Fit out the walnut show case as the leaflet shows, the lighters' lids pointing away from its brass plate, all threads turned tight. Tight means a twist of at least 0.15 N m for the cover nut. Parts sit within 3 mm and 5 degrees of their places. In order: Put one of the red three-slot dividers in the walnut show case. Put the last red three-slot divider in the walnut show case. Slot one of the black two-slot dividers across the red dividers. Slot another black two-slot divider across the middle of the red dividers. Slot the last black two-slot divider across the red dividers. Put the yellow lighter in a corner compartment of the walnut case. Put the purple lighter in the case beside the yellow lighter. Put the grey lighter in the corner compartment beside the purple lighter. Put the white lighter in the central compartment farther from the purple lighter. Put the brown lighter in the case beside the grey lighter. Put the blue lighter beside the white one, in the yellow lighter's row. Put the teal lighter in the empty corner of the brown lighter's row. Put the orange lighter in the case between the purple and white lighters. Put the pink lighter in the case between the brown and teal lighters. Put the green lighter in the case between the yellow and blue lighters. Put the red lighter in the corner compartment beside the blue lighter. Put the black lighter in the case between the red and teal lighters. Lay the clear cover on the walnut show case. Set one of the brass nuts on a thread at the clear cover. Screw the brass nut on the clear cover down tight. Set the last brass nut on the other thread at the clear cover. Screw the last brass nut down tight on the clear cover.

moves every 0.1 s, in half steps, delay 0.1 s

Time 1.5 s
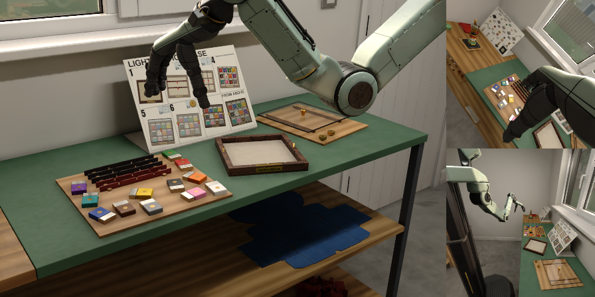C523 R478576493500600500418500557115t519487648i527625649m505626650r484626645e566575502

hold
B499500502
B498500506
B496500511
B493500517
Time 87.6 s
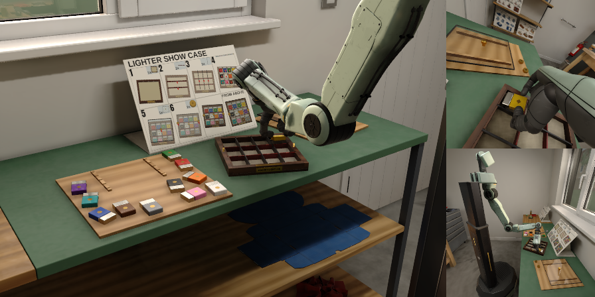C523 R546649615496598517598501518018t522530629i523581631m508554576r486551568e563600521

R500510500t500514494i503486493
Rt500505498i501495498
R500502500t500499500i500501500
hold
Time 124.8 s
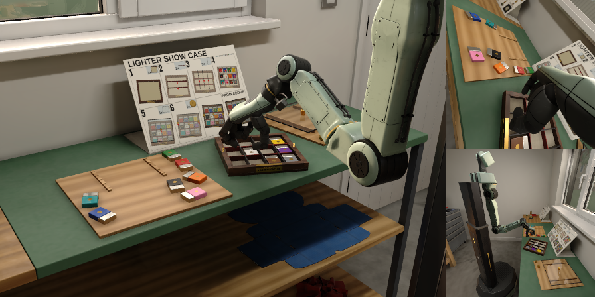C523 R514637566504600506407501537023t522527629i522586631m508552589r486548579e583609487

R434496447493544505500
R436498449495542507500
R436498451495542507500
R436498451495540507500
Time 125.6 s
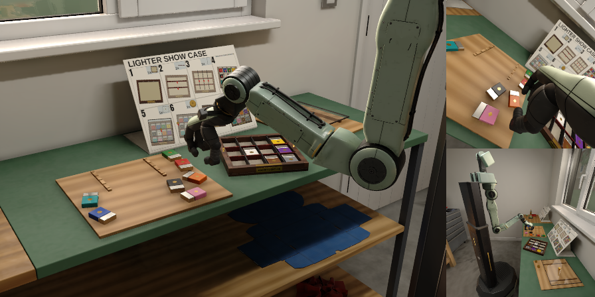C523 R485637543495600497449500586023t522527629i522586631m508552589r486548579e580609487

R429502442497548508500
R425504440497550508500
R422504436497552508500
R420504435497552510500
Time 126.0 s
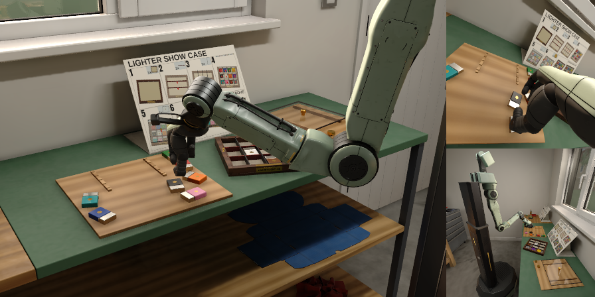C523 R468637530488599499486499599023t522527629i522586631m508552589r486548579e564607488

R420504435499552510500
R422506436499550510500
R424506438499548508500
R433508445501544508500
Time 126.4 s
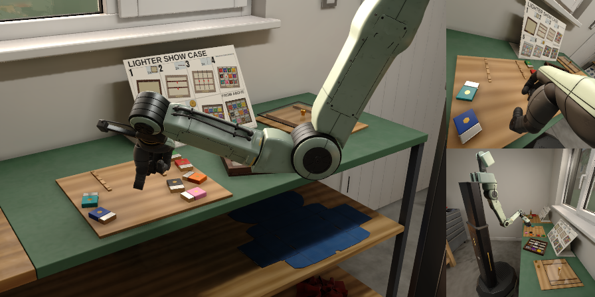C523 R451639516481598505525499597023t522527629i522586631m508552589r486548579e542600484

R442508452501538506500
R447508456501534506500
R451510459501532506500
R460516466500528504500
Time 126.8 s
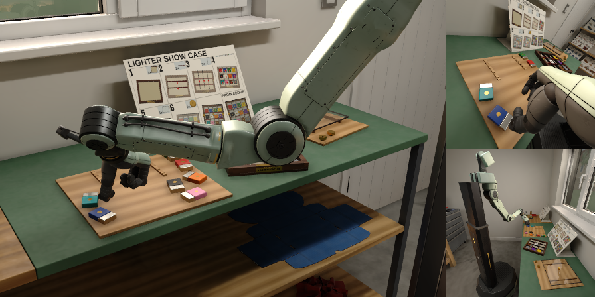C523 R438641506479597513550499586023t522527629i522586631m508552589r486548579e524589479

R467522472500522504500
R480528484500512502500
R495528494
R500516500
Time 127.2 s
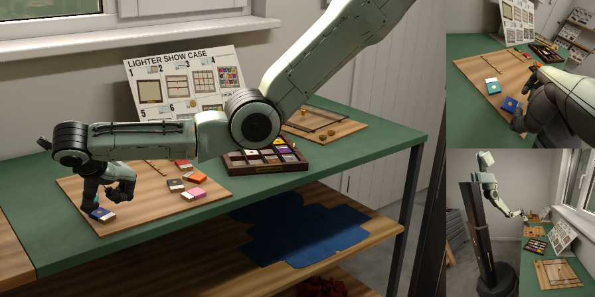C523 R434647502480597516559499580023t522527629i522586631m508552589r486548579e515582476

hold
hold
hold
R502514500500502502500
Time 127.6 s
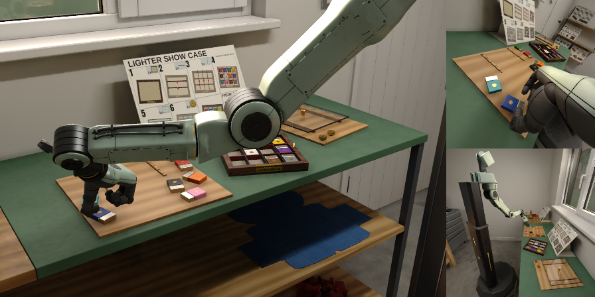C523 R434647502480597516559500581023t522527629i522586631m508552589r486548579e515582476

R504526498
R504526498
R500520498
R500514500
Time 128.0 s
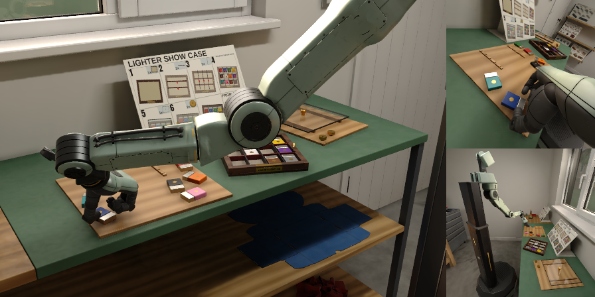C523 R434652502479596516560500580023t522527629i522586631m508552589r486548579e515581476

R500508500
hold
hold
Rt500502500i500498500
Rt500505500i501495500
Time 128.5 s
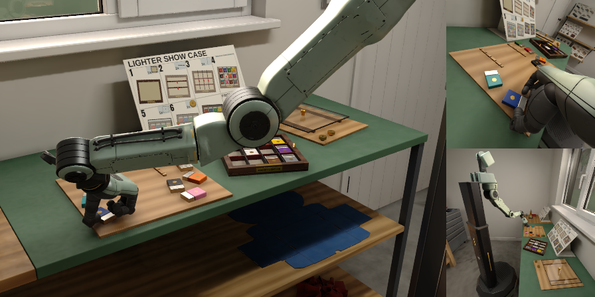C523 R434654502479596516560500580023t522527629i522585631m508552589r486548579e514581476

hold
Rt500504499i501495500
Rt500498499i500499499
Rt500504497i501493497m500500499r500500499
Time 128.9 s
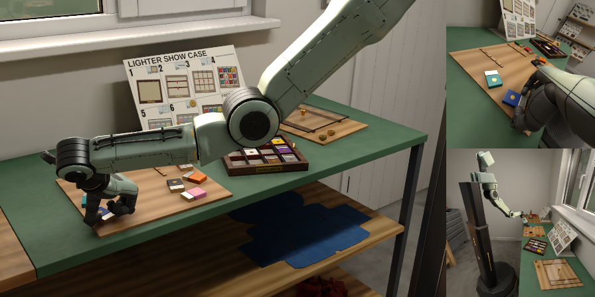C523 R434653502479596516560500580018t522530629i523582631m508552589r486548579e514581476

Rt501511495i502488494m500500496r500500496
Rt502517494i503484493
Rm500500496r500500496
Rt501518493i503482492m500500496r500500497
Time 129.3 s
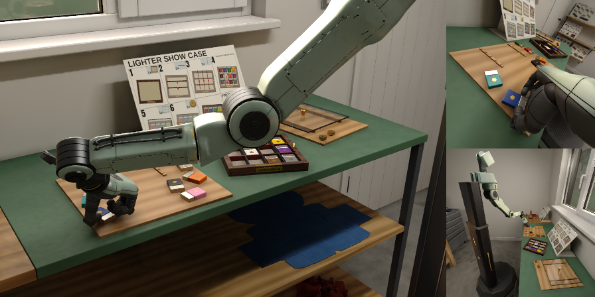C523 R434653502479596516560500580018t523530629i523581630m508553586r486548576e514581476

Rm500500496r500500497
Rm500500496r500501497
Rm500500496r500501497
R500496500
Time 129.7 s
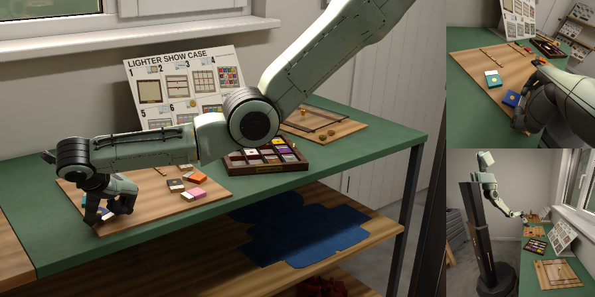C523 R434653502479596516560500580018t523530629i523581630m508553581r486549572e514581476

R502474502m500500497r500501497
R503450506500498500500
R512444517500490498500t501519492m500501498r500501498
R522452530500482498500
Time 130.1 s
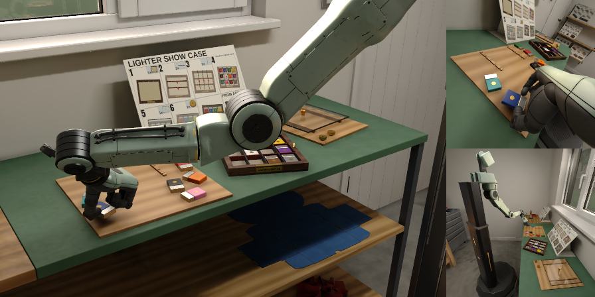C523 R434646503479596515558500581018t523530630i523581630m508553577r486550569e518585477

R528458537498480498500m500501499r500502499
R533466544498476498500
R540478554500468496500
R546488563502464496500
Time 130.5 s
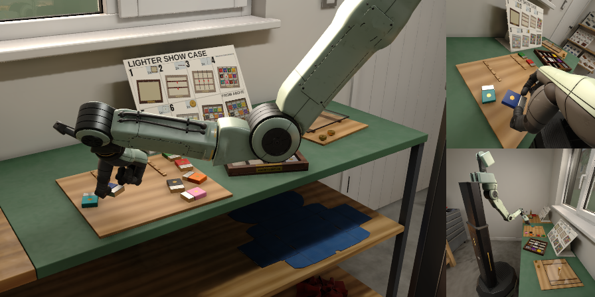C523 R441638511478597509543501590019t523530630i523581630m508554576r486552568e532595482

R553490572500460496500
R560492584500452496500
R565492589500448496500
R567494589502448496500
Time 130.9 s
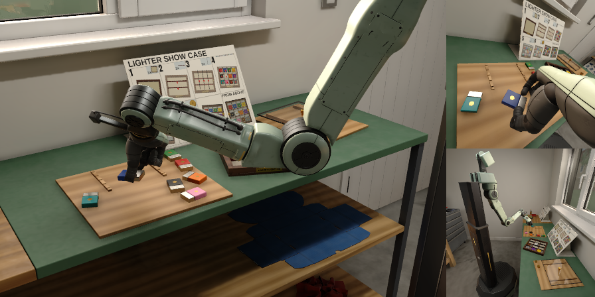C523 R453636528480598501510501599019t523530630i523581630m508554576r486552568e551604489

R564494585504448496500
R562496581504450496500
R558498580502454496500
R557498578502456496500
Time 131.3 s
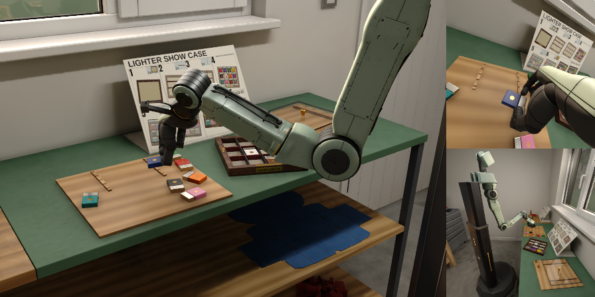C523 R467635546484599494472501596019t523530630i523581630m508554576r486552568e566608493

R555498574504456496500
R555500572504456498500
R555500574504456498500
R555502574506456495500
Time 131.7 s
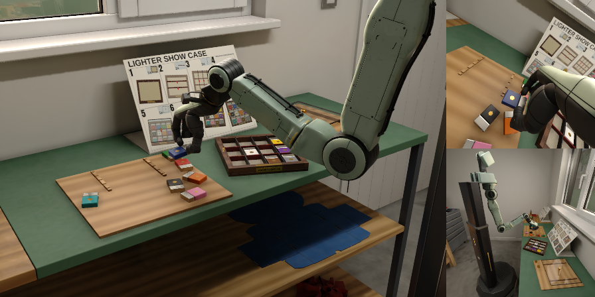C523 R480635562489599491441501581019t523530630i523581630m508554576r486552568e571608497

R555502574506456495500
R555502576504454498500
R557502578504452498500
R562502579506452497500
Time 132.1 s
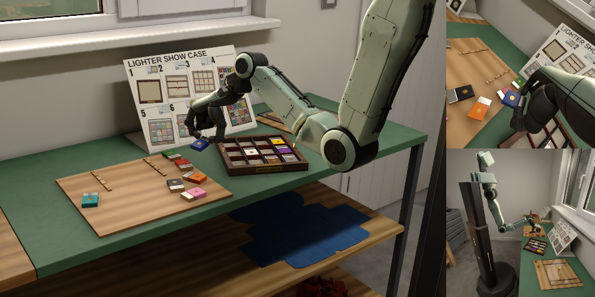C523 R492635579495599491417500555019t523530630i523581630m508554576r486552568e570606507

R564504583506450497500
R564506585506448497500
R564508587506448497500
R566510587506448497500
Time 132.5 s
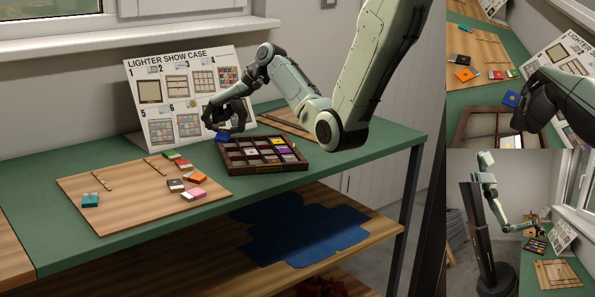C523 R506636597499600494402500520019t523530630i523581630m508554576r486552568e569600525

R562514579506450499500
R552520568506458499500i503483493
R533526544504474500500
R514526518502488498500
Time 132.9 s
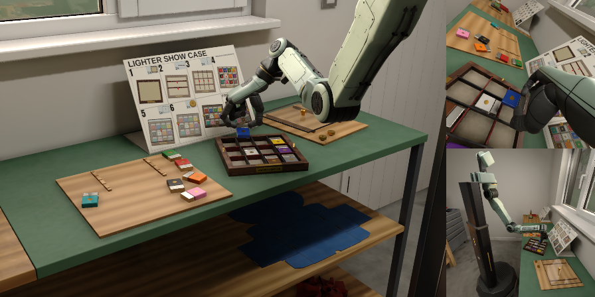C523 R519640614500600498401500486019t523530630i524581631m508554576r486552568e570590543

R502518504502496498500
hold
hold
R500506502496504498500
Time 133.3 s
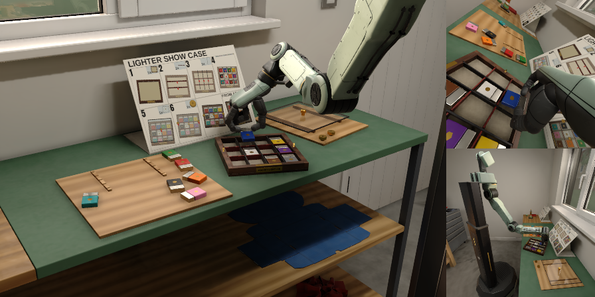C523 R520644615501600498402500482018t522530630i524581631m508554576r486552568e570590544

R498512504494506499500
R498516504496504498500
R498520502
R500520500
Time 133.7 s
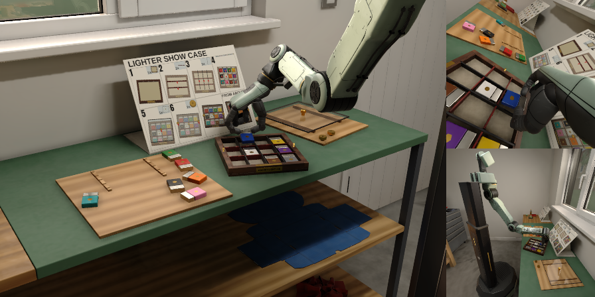C523 R519647616502600495401501485018t522530630i524581631m508554576r486552568e569589545

R500518500
R500514500
R500510500t502514494i501487494
R500506500t500505498i500495498
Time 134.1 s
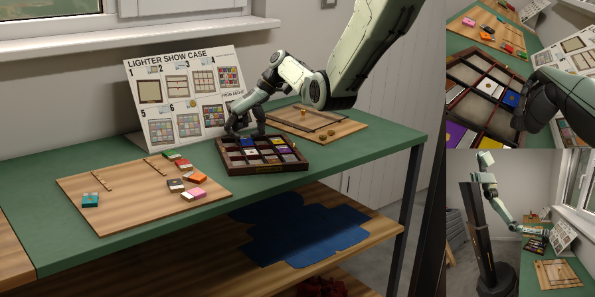C523 R519651616502600495401501485018t522530629i524581631m508554576r486552568e569588546

Rt500499500i500501500
hold
Rt500498500
Rt500497500i500503500m500499503r500499502
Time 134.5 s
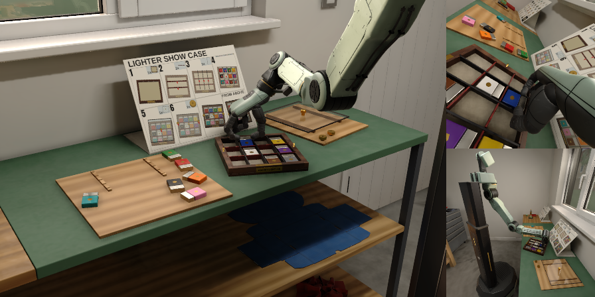C523 R519651616502600495401501485019t523529629i524581631m508554576r486552568e569588545

Ri499504500m500499507r500497507
Ri499504499m500498509r500497508
R500496498t500500499i499502499m500499508r500498508
R498472496m500500506r500499505
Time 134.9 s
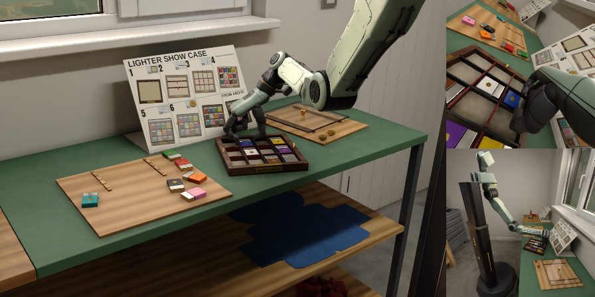C523 R519651616502600495401501485023t523527629i523586630m508552585r486549576e569589545

R489448491498500500500m500501504r500500504
R460442466
R428452438496500498500r500500501
R410470420494500499500m500500501
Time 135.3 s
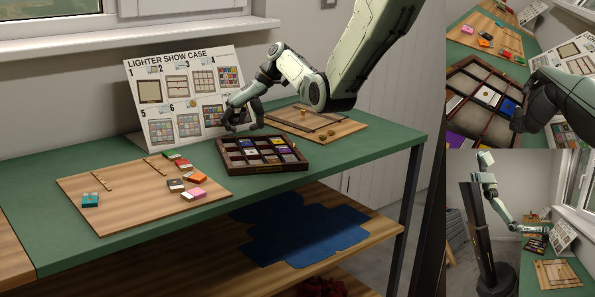C523 R511640609502600494401501485023t522527628i523586630m508553589r486549580e566591541

R406484416494498499500
R406494416492498501500
R406494416492500501500
R406496414494500501500
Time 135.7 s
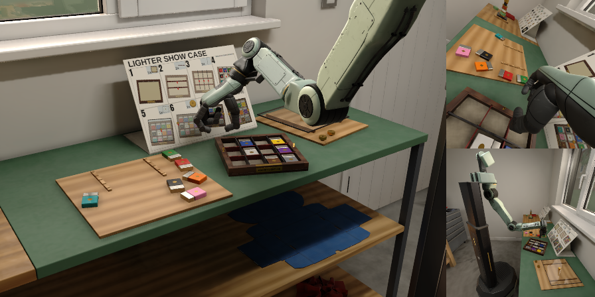C523 R490637590503599489401501484023t522527628i523586630m508553590r486548579e559595532

R404496414494500501500
R404498416494500501500
R406500416494500501500
R406500416494500501500
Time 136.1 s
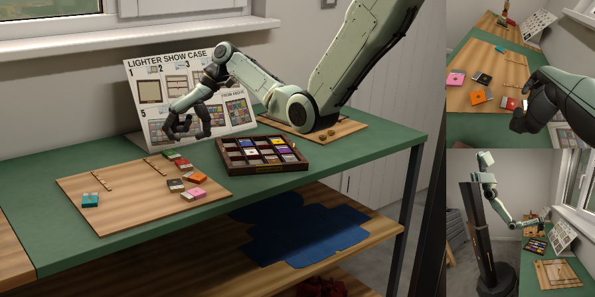C523 R472637574504599486401501484023t522527628i523586630m508553590r486548579e551595525

R406502416494498501500
R406504416494498503500
R406504416494500503500
R406504418494500501500
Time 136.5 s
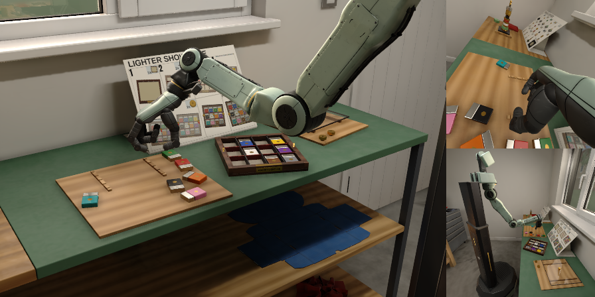C523 R451637555504598482401501483023t522527628i523586630m508553590r486548579e541593520

R406508418494500501500
R404510418494500503500
R408512420494500503500
R419520429494500501500
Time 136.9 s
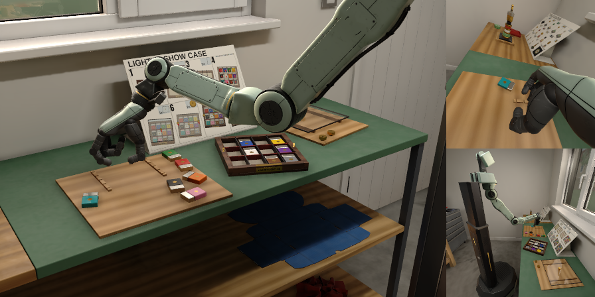C523 R428639534505597477402501483023t522527628i523586630m508553590r486548579e529588516

R433528441
R460534466498502502500
R487532489
R500520502
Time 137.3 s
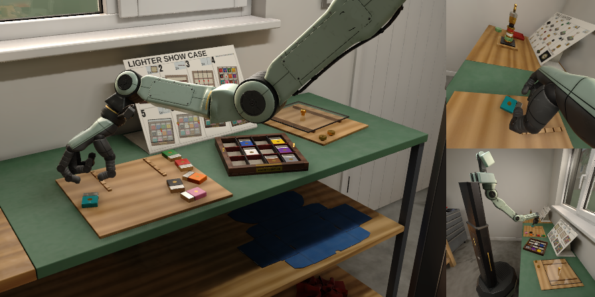C523 R419646526506597475402501483023t523527628i523586630m508553590r486548579e522583514

hold
R500502502
hold
R500502500
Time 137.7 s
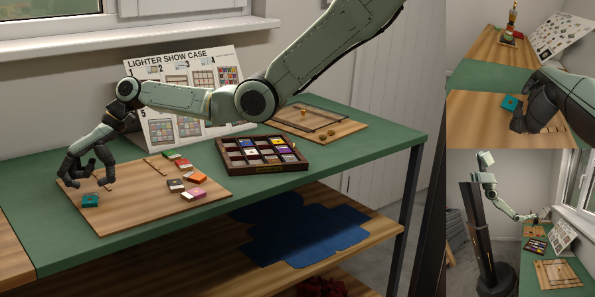C523 R419647526505597475401500483023t523527628i523586630m508553590r486548579e522583514

R500514500
R500526500500498502500
R500526500
R500518502
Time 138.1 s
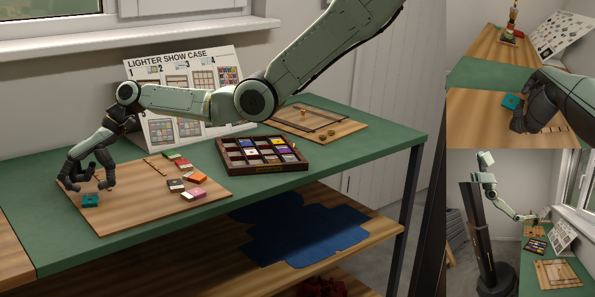C523 R419651526504597475402500482023t523527628i523586630m508553590r486548579e522582515

R500512502
R500508500
hold
hold
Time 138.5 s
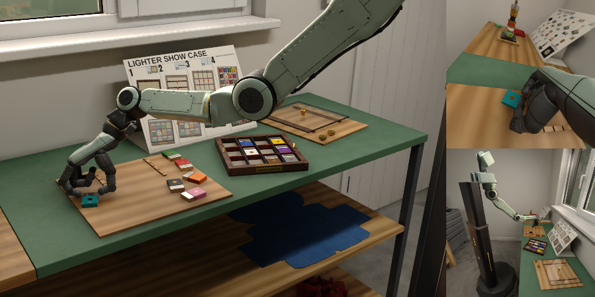C523 R419653526504597475402500482023t523527628i523586630m508553590r486548579e521582515

Rt500502500i500498500
Rt500505500i500495500
hold
Ri501495500
Rt500498500i500499500
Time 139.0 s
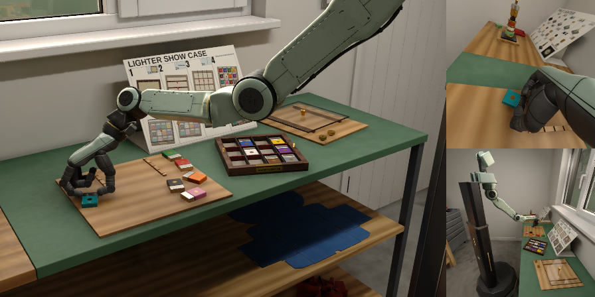C523 R418653526504597475402500482018t523530629i523582631m508553590r486548579e521582515

Rt500504498i501494497m500500498r500500499
Rt501511496i502488495m500499496r500500496
Rt501517494i503484493
Rm500500496r500500496
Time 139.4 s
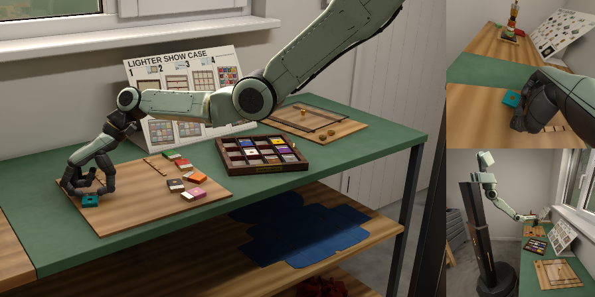C523 R418653526504597475402500482018t523530629i523581630m508552587r486548577e521582515

Rt501518493i503482492m500500496r500500497
Rm500500496r500500497
Rm500500496r500501497
Rm500500496r500501497
